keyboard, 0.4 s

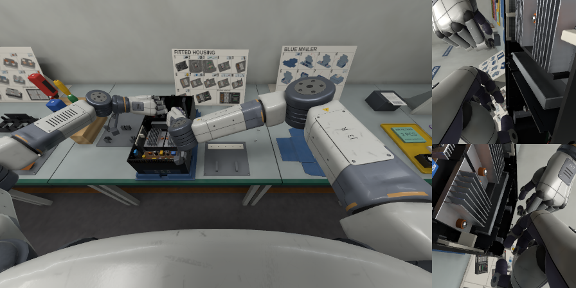R -124 447 440, 33 59 74, -91 0 41, 9, tips 17 30 107, 18 64 108, 6 44 74, -10 40 66, -21 39 60. L -247 451 518, 31 60 74, -95 13 29, 10, tips 18 -29 107, 17 -65 108, 7 -43 74, -10 -40 66, -22 -40 59. Base. Head 0 54. Camera 610, 0 81 58, 100 0 0

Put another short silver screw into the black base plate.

L> r19 x1
